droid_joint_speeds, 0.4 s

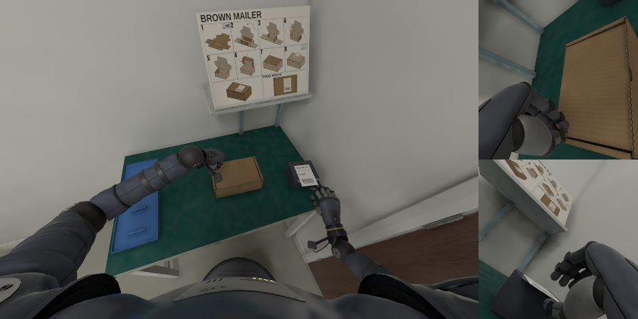R joints -23 45 -25 93 55 49 -20, 431 -317 842, 88 10 -46, 45 8 89, 26, tips 15 26 125, 21 67 126, 4 67 126, -12 67 121, -27 70 109. L joints 39 35 -58 106 29 -67 16, 531 106 887, 12 18 -98, -77 64 2, 0, tips 15 -43 123, 21 -53 126, 4 -50 125, -12 -51 121, -27 -52 109. Torso joints 765. Base. Head 0 52. Camera 125 0 1469, 62 0 -79, 0 -100 0

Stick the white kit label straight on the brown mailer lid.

[0.05, -0.03, -0.02, -0.11, -0.04, 0.09, 0.08, 0.73, 0.000, 0.000, 0.000, 0.000, 0.000, 0.000, 0.000, 0.000, 0.000, 0.000, 0.000, 0.000, 0.000, 0.000, 0.000, 0.12, 0.06, 0.00, -0.19, 0.37, 0.18, -0.40, 1.00, 0.000, 0.000, 0.000, 0.000, 0.000, 0.000, 0.000, 0.000, 0.000, 0.000, 0.000, 0.000, 0.000, 0.000, 0.000, 0.000, 0.000, 0.000, 0.000, 0.00, 0.00]
